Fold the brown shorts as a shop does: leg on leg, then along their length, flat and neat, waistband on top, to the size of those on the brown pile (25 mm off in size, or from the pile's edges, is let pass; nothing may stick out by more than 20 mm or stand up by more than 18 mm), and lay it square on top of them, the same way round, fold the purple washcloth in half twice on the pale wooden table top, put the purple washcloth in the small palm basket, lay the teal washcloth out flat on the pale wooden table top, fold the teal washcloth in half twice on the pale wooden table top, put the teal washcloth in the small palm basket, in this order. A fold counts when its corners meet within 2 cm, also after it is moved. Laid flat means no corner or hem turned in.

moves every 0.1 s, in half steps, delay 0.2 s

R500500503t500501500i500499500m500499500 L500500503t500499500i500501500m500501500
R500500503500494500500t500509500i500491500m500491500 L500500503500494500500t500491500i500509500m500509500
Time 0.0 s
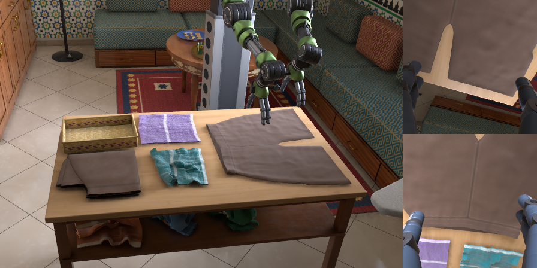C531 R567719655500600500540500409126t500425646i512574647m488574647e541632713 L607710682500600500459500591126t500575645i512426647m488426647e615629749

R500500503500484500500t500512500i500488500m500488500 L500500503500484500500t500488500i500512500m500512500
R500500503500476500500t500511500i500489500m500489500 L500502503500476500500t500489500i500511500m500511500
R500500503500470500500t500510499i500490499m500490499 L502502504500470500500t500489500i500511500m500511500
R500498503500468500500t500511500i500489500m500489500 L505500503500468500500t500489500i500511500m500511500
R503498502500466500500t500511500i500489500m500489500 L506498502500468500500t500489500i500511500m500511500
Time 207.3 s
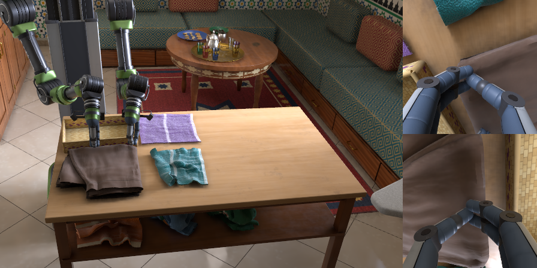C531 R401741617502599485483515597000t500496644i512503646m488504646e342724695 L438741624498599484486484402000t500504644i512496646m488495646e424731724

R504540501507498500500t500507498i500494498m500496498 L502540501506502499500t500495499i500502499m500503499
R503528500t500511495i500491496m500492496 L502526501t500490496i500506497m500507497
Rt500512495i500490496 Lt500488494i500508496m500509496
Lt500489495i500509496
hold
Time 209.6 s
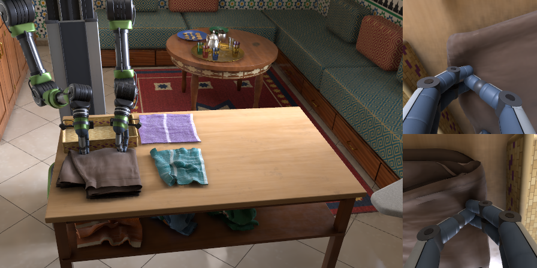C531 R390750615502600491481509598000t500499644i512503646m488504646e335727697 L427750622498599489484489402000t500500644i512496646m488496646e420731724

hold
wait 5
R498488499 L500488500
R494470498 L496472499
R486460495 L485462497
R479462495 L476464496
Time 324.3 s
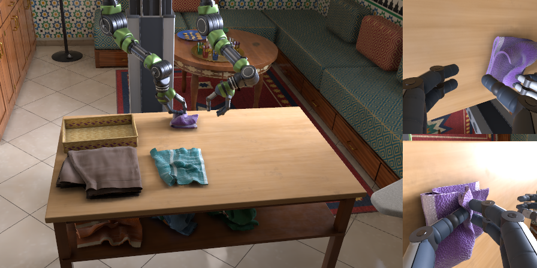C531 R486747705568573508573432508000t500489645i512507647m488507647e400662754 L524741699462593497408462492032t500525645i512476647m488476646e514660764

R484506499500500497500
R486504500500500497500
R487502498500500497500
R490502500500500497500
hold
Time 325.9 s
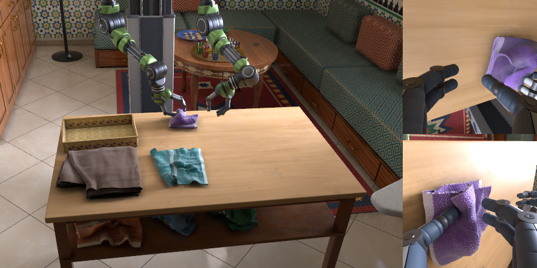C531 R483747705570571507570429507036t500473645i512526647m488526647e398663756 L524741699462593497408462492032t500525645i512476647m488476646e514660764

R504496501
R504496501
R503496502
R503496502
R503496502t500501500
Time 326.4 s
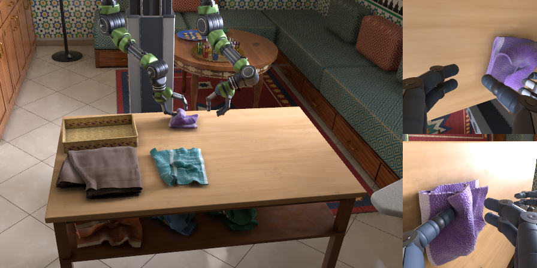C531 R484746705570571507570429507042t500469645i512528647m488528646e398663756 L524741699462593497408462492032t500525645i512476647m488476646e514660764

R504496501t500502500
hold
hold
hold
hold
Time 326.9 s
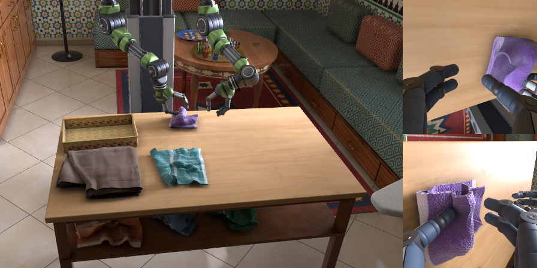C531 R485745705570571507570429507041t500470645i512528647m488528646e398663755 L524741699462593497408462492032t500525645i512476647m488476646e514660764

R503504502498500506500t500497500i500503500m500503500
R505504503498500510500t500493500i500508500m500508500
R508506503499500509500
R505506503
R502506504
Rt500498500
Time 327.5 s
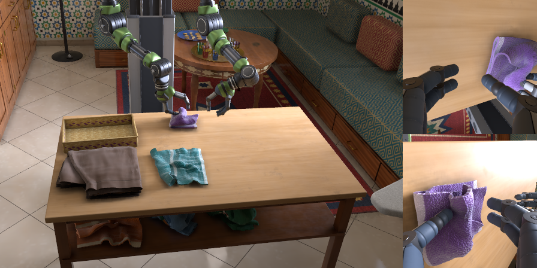C531 R486745705567574507573432508051t500466645i512533647m488533647e400662754 L524741699462593497408462492032t500525645i512476647m488476646e514660764

hold
R496504502t500498501
R494504501
R492504501
R492502501t500498500
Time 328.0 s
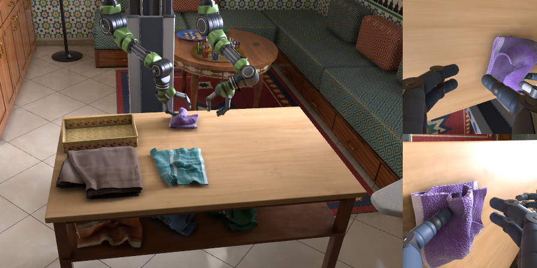C531 R486746705567574507574433508055t500464645i512535647m488536646e400662754 L524741699462593497408462492032t500525645i512476647m488476646e514660764

R492502501
R490502500
R490502500
R490502500
R492502501
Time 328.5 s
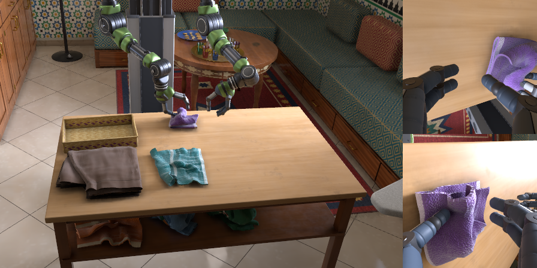C531 R484746705567574507574433508056t500463646i512535647m488536646e399663755 L524741699462593497408462492032t500525645i512476647m488476646e514660764

R493502500
R494502501
Rt500501500
hold
hold
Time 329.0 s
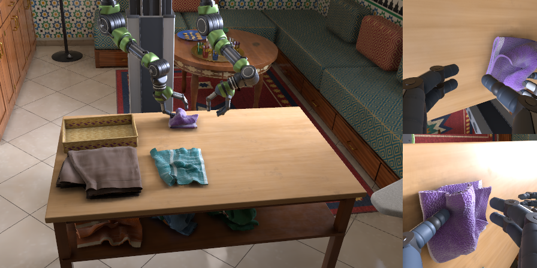C531 R483746705567574507574433508056t500462646i512535647m488536646e398663755 L524741699462593497408462492032t500525645i512476647m488476646e514660764

R498502499 L500500497
R497502493500502500500 L499500492 B497499502
R496502485 L497502480498502499500 B494499505
R495500479500504500500 L494502474 B491498508
R497500473500504500500 L494500467500504500500 B488497509
R497500469500506500500 L495500462500504500500 B487497510
R497502466 L494500459500506500500 B487497511
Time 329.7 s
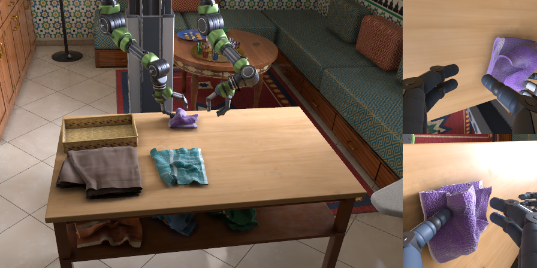C531 R483746705567574507574433508055t500463646i512535647m488536646e398663756 L524741699463593497408462492032t500525645i512476647m488476646e515660765

R494502467500504500500 L495502458500506500500 B487497510
R497502466500504500500 L497502459 B488498509
R497502473500504500500 L497502466500504500500 B491498508
R498502482500504500500 L497502476 B494498506
R498502489 L498502486 B496499503
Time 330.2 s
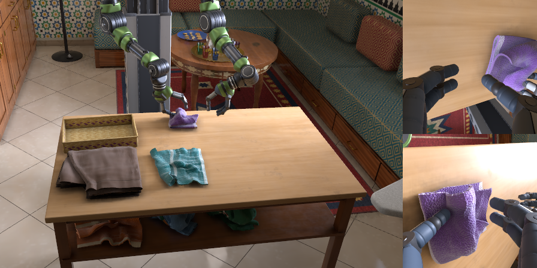C531 R483746706567574507574433508055t500463646i512535647m488536646e400662758 L524741700462593497408462492032t500525645i512476647m488476646e517656765

hold
hold
hold
hold
hold
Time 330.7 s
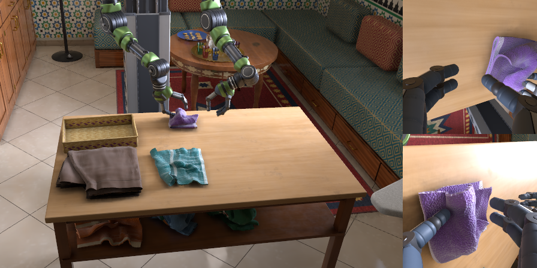C531 R483746705567574507574433507055t500463646i512535647m488536646e400662758 L524741699462593497408462492032t500525645i512476647m488476646e518655764

L492500514492502497500t500499500i500501500m500501500
L485498528487504494500t500495499i500504499m500503499
L476498542481508492500t500499500i500501500m500501500
L472496547478510489500t500496499i500503499m500503499
L468498549474510489500t500500501i500501500m500500501
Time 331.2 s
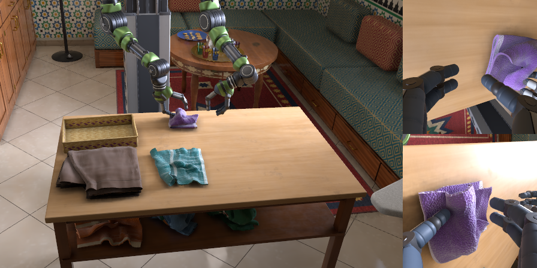C531 R483746705567574507574433507055t500463646i512535647m488536646e400662758 L523741701464593494407463494030t500524645i512477647m488476646e516657769

L466500549472510488500t500496499i500503499m500502500
L461502548468512487500t500501501i500499501m500500501
L458504546466512486500
L456506542464512485500
L455508539464512485500
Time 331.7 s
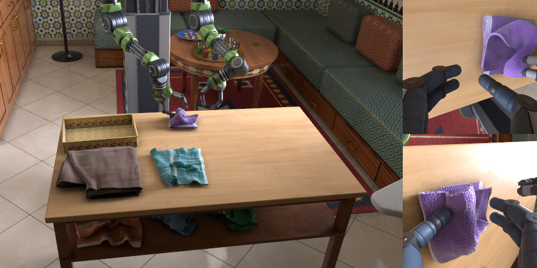C531 R483746705567574507574433507055t500463646i512535647m488536646e400662758 L517740710470593480404471507025t500521645i512480646m488478646e502662788

L453512533464514485500t500501500
L452514527464514485500
L452516520464514485500
L452518513464514485500
L454520507466512486500
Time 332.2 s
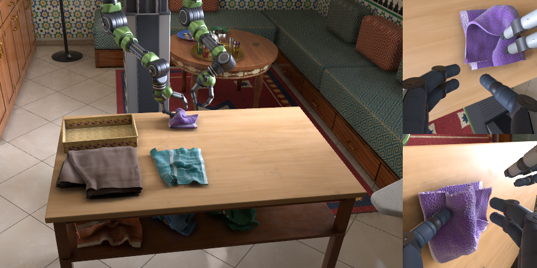C531 R483746705567574507574433507055t500463646i512535647m488536646e400662758 L506742719479587455404489524028t500523646i512478647m488478647e490662805

L457522502468512487500
L461522497472510488500
L463522496474510489500
L467520491478508489500
L471518492481506492500
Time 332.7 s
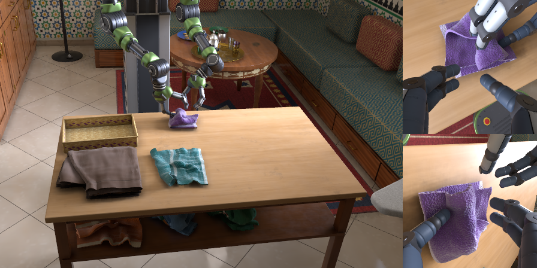C531 R483746705567574507574433507055t500463646i512535647m488536646e400662758 L497745720482576437406505533028t500523646i512478647m488478647e486660814

L482512495489504495500
L490506500494502498500
hold
L499502502
hold
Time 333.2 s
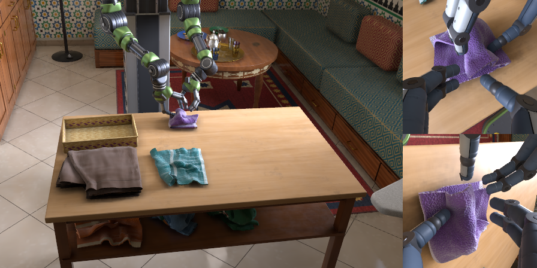C531 R483746705567574507574433507055t500463646i512535647m488536646e400662758 L491748717483567428408517537028t500523646i512478647m488478647e488660816

R499502502500500497500
R496500499500500490500 L495502497
R493500500501500481500 L491502491500498497500
R490498500503500475500 L489502488499498494500
R490498500503500475500 L488502486497498493500
R493500500501500481500 L488502486497498493500
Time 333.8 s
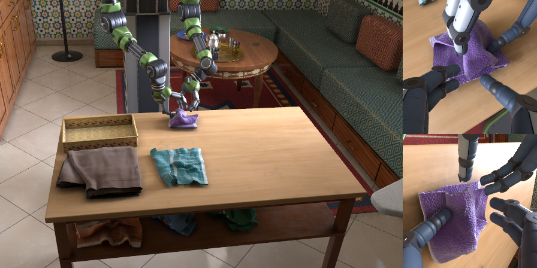C531 R482746705571570507570429507055t500463646i512535647m488536646e399662759 L490749717484567428408517536028t500523646i512478647m488478647e488660816

L489502485
L494502484500498497500
L498504482
L501504481
L502504480
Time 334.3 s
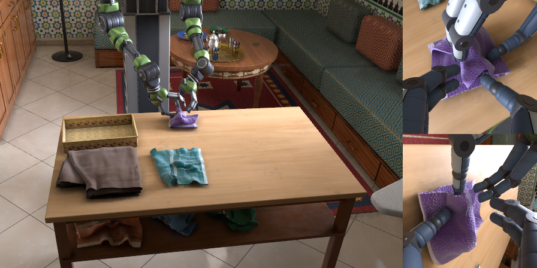C531 R481745705579561508561421506055t500463646i512536647m488536646e396662760 L488749713488567427409521535028t500523646i512478647m488478647e490660816

L501504481
L503504482
L511502488
L522502493
L531502497
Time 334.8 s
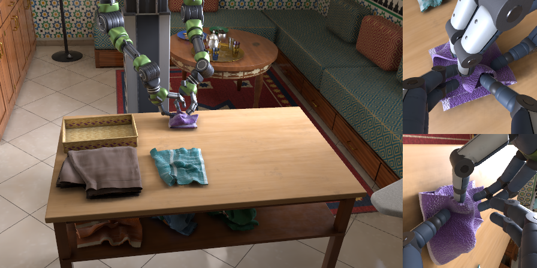C531 R481745705579561508561421506055t500463646i512536647m488536646e396662760 L489749709488567427409522534028t500523646i512478647m488478647e492661812

L533500499
L533498499
L533498501
L533498501
L532498503
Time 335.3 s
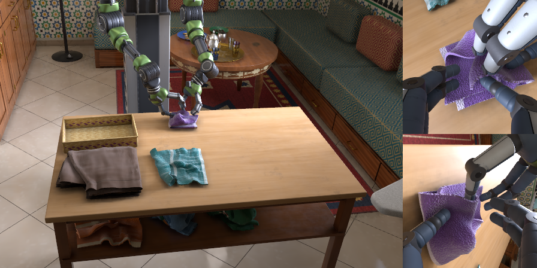C531 R481745705579561508561421506055t500463646i512536647m488536646e396662760 L495749707488567427409521535028t500523646i512478647m488478647e491662809

L529498503
L525500506
L524500504
L522498503
L522498503
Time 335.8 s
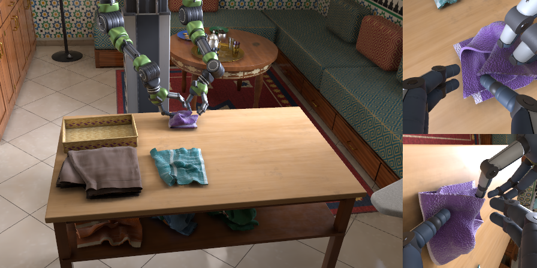C531 R481745705579561508561421506055t500463646i512536647m488536646e396662760 L502748708488567427409521534028t500523646i512478647m488478647e491662807

L520500502
L515500503
hold
hold
hold
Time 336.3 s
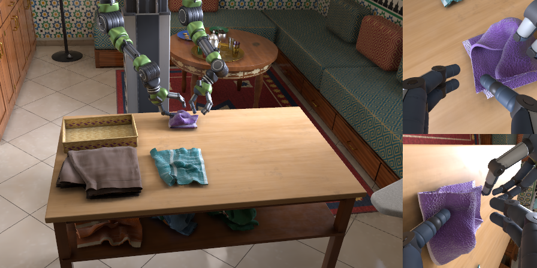C531 R481745705579561508561421506055t500463646i512536647m488536646e396662760 L507748708488567427409522534028t500523646i512478647m488478647e491662805

R493494500500500503500 L498500499499508492500
R486488500499500504500 L499498494498518486500
R474480499500500507500 L499498492497524480500
R467474499499500509500 L499498492495526479500
R456470496499500509500 L496498492496528478500
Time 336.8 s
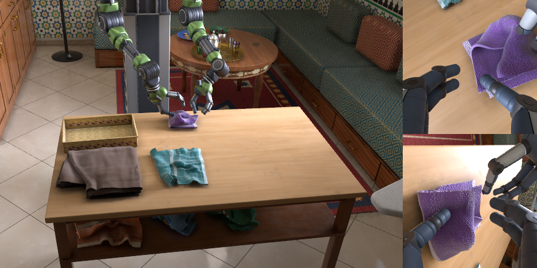C531 R480744705577563508562422506055t500463646i512536647m488536646e396663761 L507747708487567427412527540028t500523646i512478647m488478647e491662805

R449470496498500510500 L497496490494530477500
R442472496499500512500 L497496490496530475500
R439474496498500513500 L494496491496532475500
R439480496499500512500 L494498491496532475500
R441484497498500510500 L492498490494532474500
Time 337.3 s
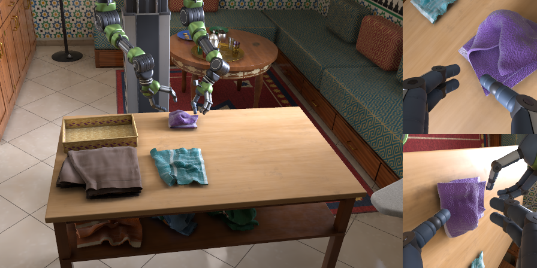C531 R469737704572569508569428507055t500463646i512536647m488536646e391663766 L507746706483567428430543557028t500523646i512478647m488478647e492662803

R451490497499500509500 L492500490494534474500
R461494500500500507500 L490500490495534472500
R477498498 L490500490495534472500
R490500500 L490500490495534472500
L488502489494534474500
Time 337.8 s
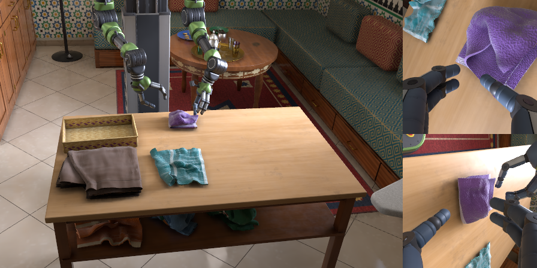C531 R457734703567574507574433507055t500463646i512536647m488536646e388663771 L505746703478568430457557570028t500523646i512478647m488478647e494663802

L488502489494534474500
L487502491494532474500
L487502491496532475500
L486504492496530475500
L486506492496530475500
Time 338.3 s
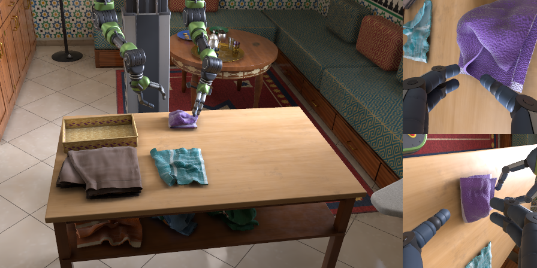C531 R457734703567574507574433507055t500463646i512536647m488536646e387663771 L502746701474570434490566574028t500523646i512478647m488478647e495663801

L486506492494528477500
L487506494496528478500
L487506494496526478500
L487506494497524480500
L490504490496516488500
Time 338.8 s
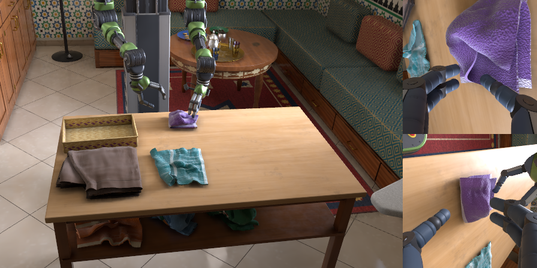C531 R457734703567574507574433507055t500463646i512536647m488536646e387663771 L499747699473573438519568571028t500523646i512478647m488478647e496663800

L489504488
L490504483
L488504479
L486504478
L485504480
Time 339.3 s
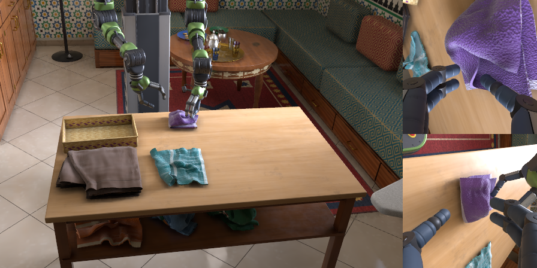C531 R457734703567574507574433507055t500463646i512536647m488536646e387663771 L497747696472574439531567567028t500523646i512478647m488478647e496663798

L485504482
L486502485
L488502489
L490500490
hold
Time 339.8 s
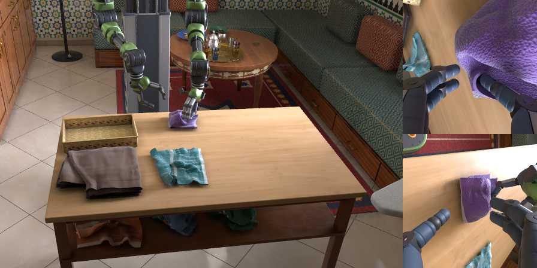C531 R457734703567574507574433507055t500463646i512536647m488536646e387663771 L493748691473574439530567568028t500523646i512478647m488478647e497663793

L497502498
hold
hold
hold
L506500512t500506500i500494500m500494500
L513498524
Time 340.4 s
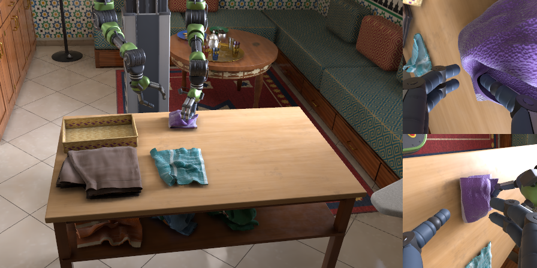C531 R457734703567574507574433507055t500463646i512536647m488536646e387663771 L492748690472574439530567568028t500523646i512478647m488478647e497663792

L519494535
L522490538
L526488543
L526488543
L526488540
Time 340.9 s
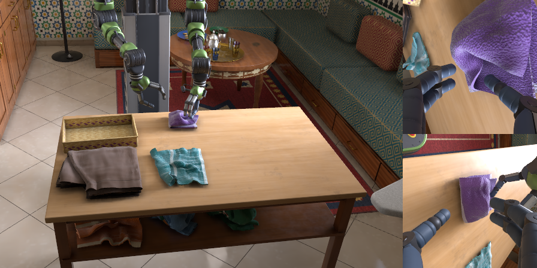C531 R457734703567574507574433507055t500463646i512536647m488536646e387663771 L496746696472574439530567567039t500529646i512472647m488472647e497663797

L522488535
L515484528500498500500
L506484523
L499484522500496500500
L496490527500496500500
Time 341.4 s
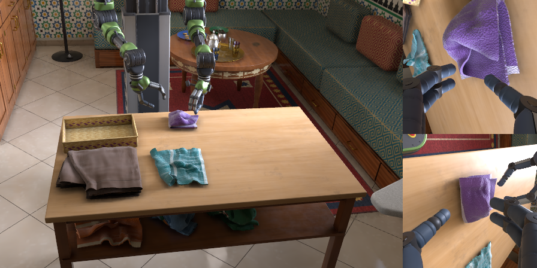C531 R457734703567574507574433507055t500463646i512536647m488536646e387663771 L501743704473574439530567568040t500529646i512472647m488472647e495662805

L495492528500496500500
L491496530500494500500
L486498527500494500500
L482500526500494500500
L475504522500494500500
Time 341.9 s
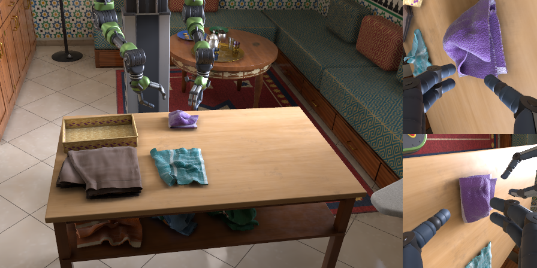C531 R457734703567574507574433507055t500463646i512536647m488536646e387663771 L500740710475574438527567569040t500529646i512472647m488472647e494661812

L469506520500494500500
L464510516
L462510512498496499500
L460514508500494500500
L459514506
